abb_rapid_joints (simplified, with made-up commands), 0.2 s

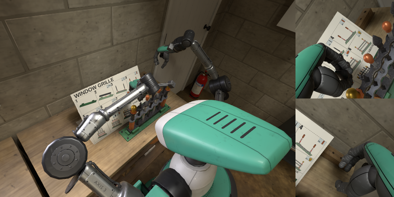R joints 117 67 -61 101 83 -98 31, 523 -319 326, 0 2 -100, 100 1 0, 25, tips 15 27 125, 23 67 125, 6 67 125, -10 40 66, -22 39 60. L joints 135 22 -85 108 87 -76 60, 442 -89 270, 6 -1 -100, -85 52 -6, 6, tips 15 -35 124, 24 -54 125, 7 -57 125, -9 -41 58, -20 -38 57. Torso joints 155. Base. Camera 98 321 815, 41 -57 -71, -71 -69 15
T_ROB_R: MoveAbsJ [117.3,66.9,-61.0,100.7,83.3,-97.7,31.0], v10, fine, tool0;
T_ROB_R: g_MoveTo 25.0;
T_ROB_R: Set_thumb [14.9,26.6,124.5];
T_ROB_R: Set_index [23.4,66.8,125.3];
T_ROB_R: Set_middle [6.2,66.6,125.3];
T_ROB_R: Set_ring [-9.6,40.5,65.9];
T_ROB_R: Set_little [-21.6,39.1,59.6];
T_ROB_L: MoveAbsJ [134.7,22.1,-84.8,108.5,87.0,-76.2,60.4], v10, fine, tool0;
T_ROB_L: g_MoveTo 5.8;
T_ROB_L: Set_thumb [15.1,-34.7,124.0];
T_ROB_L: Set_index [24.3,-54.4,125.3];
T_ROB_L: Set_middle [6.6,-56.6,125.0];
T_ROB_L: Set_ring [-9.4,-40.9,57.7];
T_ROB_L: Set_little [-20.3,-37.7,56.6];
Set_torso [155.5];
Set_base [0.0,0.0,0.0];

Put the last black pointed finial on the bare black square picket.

T_ROB_R: MoveAbsJ [117.3,66.9,-61.0,100.7,83.3,-97.7,31.1], v10, fine, tool0;
T_ROB_R: g_MoveTo 24.9;
T_ROB_R: Set_thumb [14.9,26.1,124.4];
T_ROB_R: Set_index [23.4,66.8,125.2];
T_ROB_R: Set_middle [6.2,66.5,125.4];
T_ROB_R: Set_ring [-9.5,40.0,65.3];
T_ROB_R: Set_little [-21.4,39.1,58.9];
T_ROB_L: MoveAbsJ [133.8,20.5,-86.1,109.7,84.6,-74.9,63.4], v150, fine, tool0;
T_ROB_L: g_MoveTo 0.0;
T_ROB_L: Set_thumb [18.0,-54.8,116.9];
T_ROB_L: Set_index [21.5,-43.5,120.6];
T_ROB_L: Set_middle [5.4,-46.3,120.1];
T_ROB_L: Set_ring [-9.5,-41.0,57.2];
T_ROB_L: Set_little [-19.7,-37.8,57.0];
Set_base [0.1,0.0,0.0];
